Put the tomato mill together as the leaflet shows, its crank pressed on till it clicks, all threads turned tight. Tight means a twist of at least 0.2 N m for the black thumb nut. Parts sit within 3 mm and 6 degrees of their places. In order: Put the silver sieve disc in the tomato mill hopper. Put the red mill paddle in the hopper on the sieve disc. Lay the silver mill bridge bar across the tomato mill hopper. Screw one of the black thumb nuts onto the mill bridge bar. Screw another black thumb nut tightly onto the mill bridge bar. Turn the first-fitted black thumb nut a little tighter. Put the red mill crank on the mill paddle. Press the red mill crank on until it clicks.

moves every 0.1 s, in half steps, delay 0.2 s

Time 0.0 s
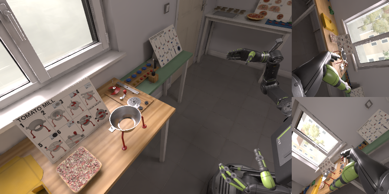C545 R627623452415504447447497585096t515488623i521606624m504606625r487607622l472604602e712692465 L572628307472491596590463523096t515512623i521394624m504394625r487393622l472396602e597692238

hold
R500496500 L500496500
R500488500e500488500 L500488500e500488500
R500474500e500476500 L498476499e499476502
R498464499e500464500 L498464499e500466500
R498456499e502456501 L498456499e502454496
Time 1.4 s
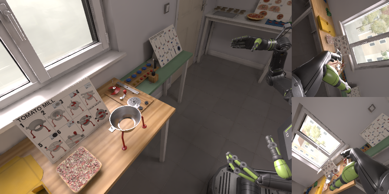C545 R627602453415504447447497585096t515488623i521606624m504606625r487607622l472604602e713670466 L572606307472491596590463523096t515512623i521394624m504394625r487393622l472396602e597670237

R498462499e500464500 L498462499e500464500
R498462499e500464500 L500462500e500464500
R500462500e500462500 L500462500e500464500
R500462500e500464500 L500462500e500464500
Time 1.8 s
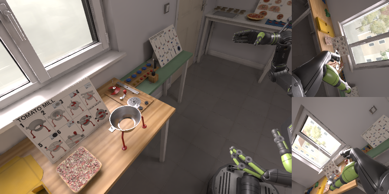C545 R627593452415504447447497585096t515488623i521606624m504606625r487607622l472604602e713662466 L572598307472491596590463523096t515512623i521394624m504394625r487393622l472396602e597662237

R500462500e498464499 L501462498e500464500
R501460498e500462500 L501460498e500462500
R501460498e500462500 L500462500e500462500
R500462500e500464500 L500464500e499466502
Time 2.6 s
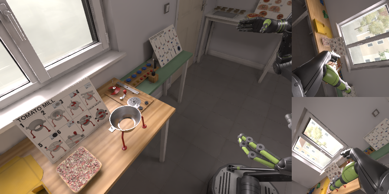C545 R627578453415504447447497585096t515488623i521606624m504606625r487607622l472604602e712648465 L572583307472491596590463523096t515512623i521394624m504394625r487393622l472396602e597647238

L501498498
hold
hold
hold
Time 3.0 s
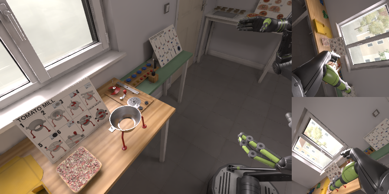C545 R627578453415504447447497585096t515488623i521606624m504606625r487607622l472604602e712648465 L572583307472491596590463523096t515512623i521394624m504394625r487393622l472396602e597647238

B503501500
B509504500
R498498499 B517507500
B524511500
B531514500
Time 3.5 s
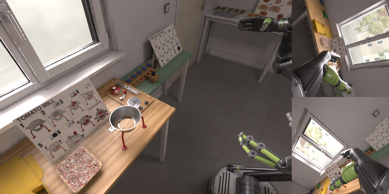C545 R626578453415503447447496585096t515488623i521606624m504606625r487607622l472604602e708648465 L570583307472491596590464523096t515512623i521394624m504394625r487393622l472396602e593647238

B538517501
B544519501
B548521500
B553523500
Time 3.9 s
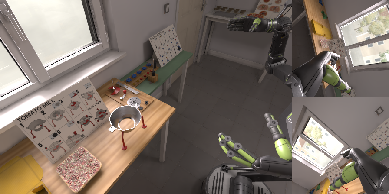C545 R609578452415504447447497585096t515488623i521606624m504606625r487607622l472604602e690647465 L553583307472491595590463523096t515512623i521394624m504394625r487393622l472396602e576647238

B557525501
B560526501
B562527500
B563528500
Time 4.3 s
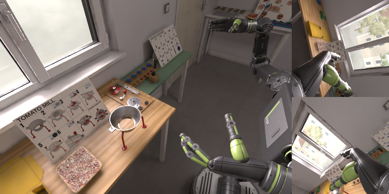C545 R583578452415504447447497585096t515488623i521606624m504606625r487607622l472604602e663648466 L527583307472491595590463523096t515512623i521394624m504394625r487393622l472396602e549647238

B564528501
B563527501
B562527501
B559526500
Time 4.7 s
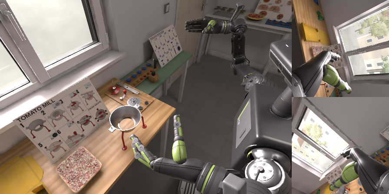C545 R551578452415504447447497585096t515488623i521606624m504606625r487607622l472604602e632648466 L496583306472491595590463523096t515512623i521394624m504394625r487393622l472396602e518647237

B556525500
B553523500
B548521501
B542518501
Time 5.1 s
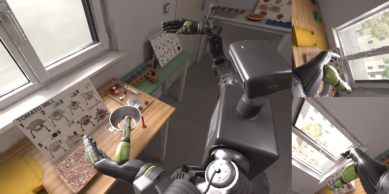C545 R522578452415504447447497585096t515488623i521606624m504606625r487607622l472604602e604648465 L468583306472491595590463523096t515512623i521394624m504394625r487393622l472396602e491647237

B536516500
B530513500
B523510500
B515507500
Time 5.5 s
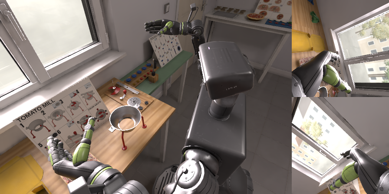C545 R501578452416504447447497584096t515488623i521606624m504606625r487607622l472604602e586648465 L447583306471491595590463523096t515512623i521394624m504394625r487393622l472396602e473647237

B508504500
hold
hold
hold
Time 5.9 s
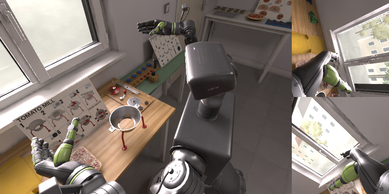C545 R496578452416504447446497584096t515488623i521606624m504606625r487607622l472604602e581648465 L442583306471491595590463523096t515512623i521394624m504394625r487393622l472396602e468647237

hold
hold
hold
hold
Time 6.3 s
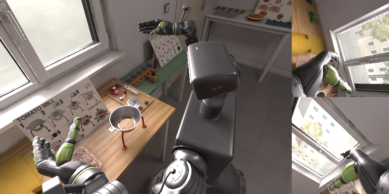C545 R497578452416504447446497584096t515488623i521606624m504606625r487607622l472604602e581647465 L443583306471491595590463524096t515512623i521394624m504394625r487393622l472396602e469647237

hold
hold
hold
Ri501500500r500492501l500499501
Ri502500500m501500500r500462496l502480507
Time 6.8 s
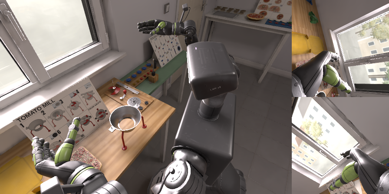C545 R497578452416504447447497584096t515488623i521606624m504606625r487607622l472604602e581647465 L442583306471491595590463523096t515512623i521394624m504394625r487393622l472396602e469647237

Rm502500500r502438471l505448498
Rm502500500r502448450l507438471
Ri501500500r503476452l505461452
Rl502488465
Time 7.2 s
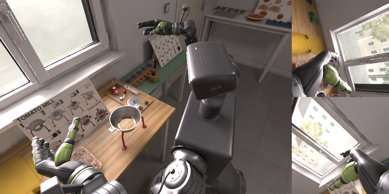C545 R497578452416504447447497584096t515488623i523606624m506606625r489544593l477550598e581647465 L442583306471491595590463523096t515512623i521394624m504394625r487393622l472396602e468647237

Rl500501484
hold
R499512497496498498500t500511501i500485501m500488500r500500499l500501497
R496534494490496497500t500512501
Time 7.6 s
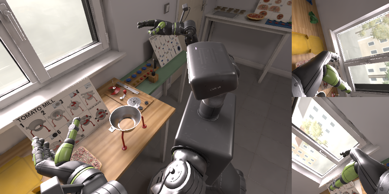C545 R497578452416504447447497584096t515488623i524605624m506606625r490540567l479539562e581647465 L442583306471491595590463523096t515512623i521394624m504394625r487393622l472396602e468647237

R493552492475494496500t500513501i500488500m500488500
R492564494457490492500t500512500i500489500m500488500
R492566494445488488500t500512500i500488500m500488500
R493562492442490487500t500511500i500489500m500488500
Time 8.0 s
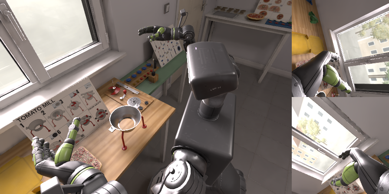C545 R495590450419495442442520579066t515506625i524585626m506588625r490540566l478539560e578658462 L442583306471491595590463523096t515512623i521394624m504394625r487393622l472396602e469647237

R494560490440492486500t500511500i500488500m500488500
R494558490441494484500t500510500i500495500m500489500
R493556492442496482500t500509500i500495500m500495500
R493556492443498480500t500503500m500496500
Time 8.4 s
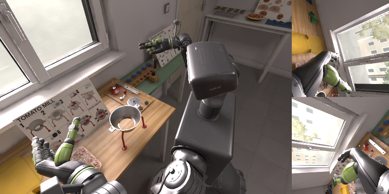C545 R494602449420479443442554561041t515518625i524573626m506575625r490540566l478539560e577668457 L442583306471491595590463523096t515512623i521394624m504394625r487393622l472396602e469647237

R493556492441500479500t500499500i500499500m500499500
R496556491442502478500t500507499i500495499m500494499r500500499l501500499
R496556491443504476500t500501500i500499500m500499500r499500500
R494554490443508476500t500501500i500501500
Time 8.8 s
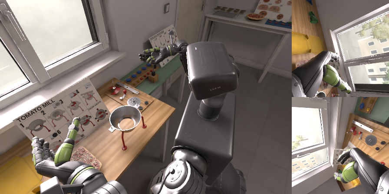C545 R492614448416470455454584530033t515522624i524570625m506570625r490540566l479539560e579674452 L442583306471491595590463523096t515512623i521394624m504394625r487393622l472396602e469647237

R494552490445510475500i500502500r500500501
R494552490445510475500
R494552490446512473500
R494552490447514471500
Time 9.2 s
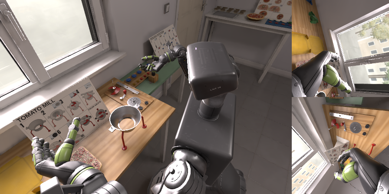C545 R490628446407473476475596488032t515523624i524570625m506570625r490540566l479539559e581677449 L442583306471491595590463523096t515512623i521394624m504394625r487393622l472396602e469647237

R495550493447518471500
R493550492447520471500
R493550492450520470500
R492550494451522469500
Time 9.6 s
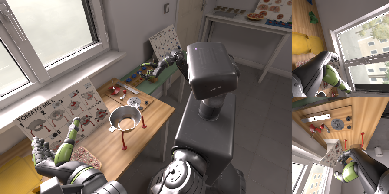C545 R489638445401487495490590457032t515523624i524571625m506570625r490540566l479539559e584678448 L442583306471491595590463523096t515512623i521394624m504394625r487393622l472396602e469647237

R492548494451524469500
R490548493453526470500
R489548495453526470500
R489548495454528468500
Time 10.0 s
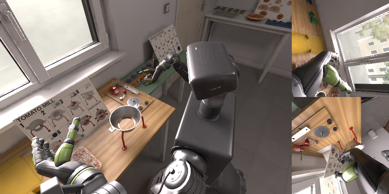C545 R487651444402513513500570429032t515523624i524571625m506570625r490540566l479539559e584677449 L442583306471491595590463523096t515512623i521394624m504394625r487393622l472396602e469647237

R488548496455530469500e484498505
R488546496457532470500
R487546496458532468500
R486548497460534469500
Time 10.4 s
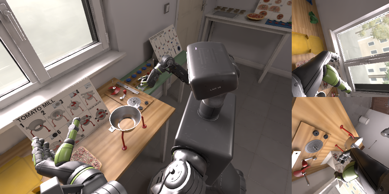C545 R484663444413542525495542410032t515523624i524571625m506570625r490540566l479539559e581676450 L442583306471491595590463523096t515512623i521394624m504394625r487393622l472396602e469647237

R485548499460536469500
R485548499460538469500
R486548502462538468500
R483548503464538469500
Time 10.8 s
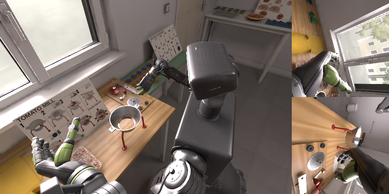C545 R481676444438573528474515405032t515523624i524571625m506570625r490540566l479539559e576676451 L442583306471491595590463524096t515512623i521394624m504394625r487393622l472396602e469647237

R482550504468538470500e467516490
R482556504471536474500
R483552507479528480500
R487542507487516489500
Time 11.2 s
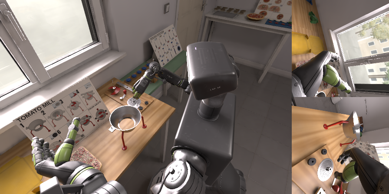C545 R478688444461589523453502412032t515523624i524571625m506570625r490540566l479539559e569679449 L442583306471491595590463524096t515512623i521394624m504394625r487393622l472396602e469647237

R491526504496508496500
R497510501
hold
R503498499
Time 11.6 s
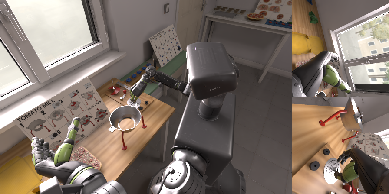C545 R476694446468592521445501416032t515523624i524571625m506570625r490540566l479539559e567681447 L442583306471491595590463524096t515512623i521394624m504394625r487393622l472396602e469647237

hold
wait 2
R504496502
hold
hold
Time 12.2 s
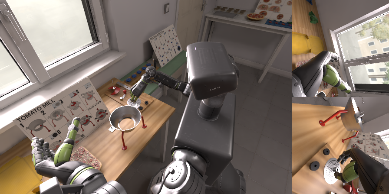C545 R476694446468592521446501416032t515523624i524571625m506570625r490540566l479539559e568681447 L442583306471491595590463523096t515512623i521394624m504394625r487393622l472396602e469647237

R503498499
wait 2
Re514476521
Re529450541
R502496501e529438548
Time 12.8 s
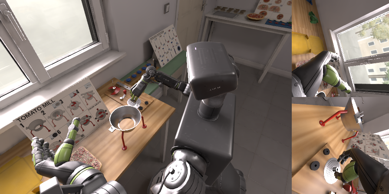C545 R476694446468592522446501416032t515523624i524571625m506570625r490540566l479539559e569679449 L442583306471491595590463523096t515512623i521394624m504394625r487393622l472396602e468647237

Re525436544
R501498498e521436538
R501498498499498502500e517438533
Re512440529
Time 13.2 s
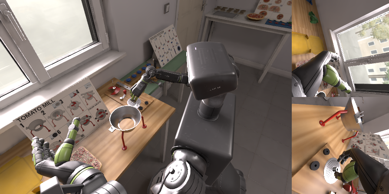C545 R476694446469592522445501416032t515523624i524571625m506570625r490540566l479539559e574665459 L442583306471491595590463523096t515512623i521394624m504394625r487393622l472396602e468647237

R500498500e508444524
Re505448521
Re504452518
Re502456514
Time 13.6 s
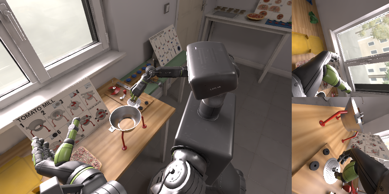C545 R476694446468592521446500416033t515523624i524571625m506570625r490540566l479539559e576652465 L442583306471491595590463523096t515512623i521394624m504394625r487393622l472396602e468647237

Re496460512
Re497462510
Re498466508
Re496468507
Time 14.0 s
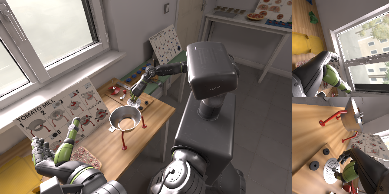C545 R476694446468592521446500416033t515523624i524571625m506570625r490540566l479539559e576643467 L442583306471491595590463523096t515512623i521394624m504394625r487393622l472396602e468647237

Re495470506
Re497470505
Re496474504
Re494476504
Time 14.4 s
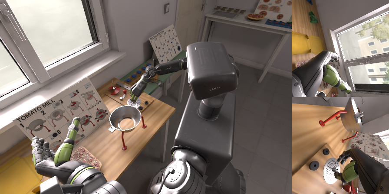C545 R476694446468592521445500416033t515523624i524571625m506570625r490540566l479539559e575636469 L442583306471491595590463523096t515512623i521394624m504394625r487393622l472396602e469647237

Re494474504
R503496499
hold
hold
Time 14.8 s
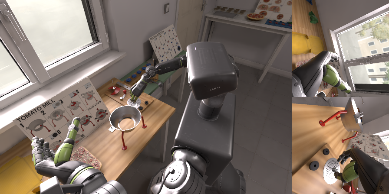C545 R476694446468592521446500416033t515523624i524571625m506570625r490540566l479539559e574632469 L442583306471491595590463523096t515512623i521394624m504394625r487393622l472396602e469647237

hold
R499500502500498500500
R496504504
R492510507500498500500
R489516508t500501500
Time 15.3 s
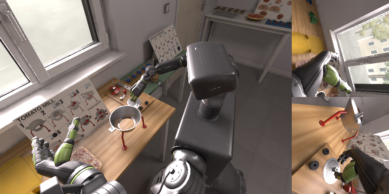C545 R476695446468592520446500416033t515523624i524571625m506570625r490540566l479539559e573632469 L442583306471491595590463523096t515512623i521394624m504394625r487393622l472396602e469647237

R489522508t500506499i500498500m500497499r500500499
R490526506t500505500i500496500m500495500
R494520504t500504500i500496500
R497512501t500503500i500496500m500496500
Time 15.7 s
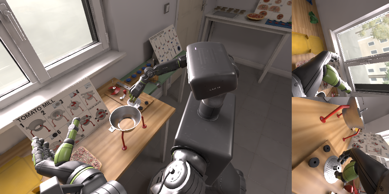C545 R473700448468593520447500415025t515527624i524568625m506567625r490540566l479539559e570634469 L442583306471491595590463523096t515512623i521394624m504394625r487393622l472396602e469647237

Rt500503500i500496500m500495500
Rt500503500i500496500m500495500
Rt500503500i500496500m500495500
Rt500504500i500496500m500495500
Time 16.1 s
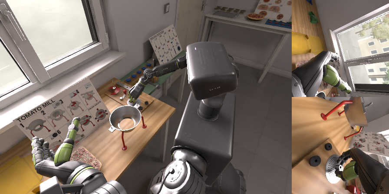C545 R473701448468593520447500415016t515531624i524563625m506561625r490540566l479539559e569635469 L442583306471491595590463523096t515512623i521394624m504394625r487393622l472396602e469647237

Rt500499500i500496500m500497500
Ri500495500m500500499
R502498501i500495500m500501499
Ri500495500
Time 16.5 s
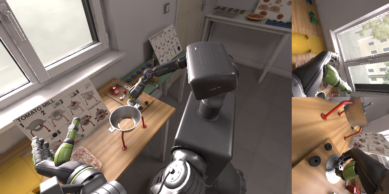C545 R473701448468592520447500415014t515530624i524558625m506560625r490540566l479539559e569635469 L442583306471491595590463523096t515512623i521394624m504394625r487393622l472396602e469647237

R502494501t500504499i500499499m500498499
R501472498t500508498i499498499m500496499r500501498l500500499
R502446496500498500500t501510498i499498499m500495499r500500497l500500497
R500418491501496498500t500509498i499497499r500500497e505470503
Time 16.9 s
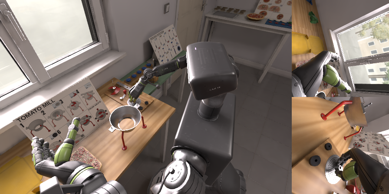C545 R473699448468593520447500415011t515531624i524556625m506559625r490540565l479539559e570634469 L442583306471491595590463523096t515512623i521394624m504394625r487393622l472396602e469647237

R500400482499494497500t501507498i499497499m500497499r500500497l501500497
R498394468501494498500t500507498i499496499m500496499r500500497
R497398456501494498500t499497502i501499501m500498501r500500504l500500504
R496406445498492499500t499497503i501499501m500499502
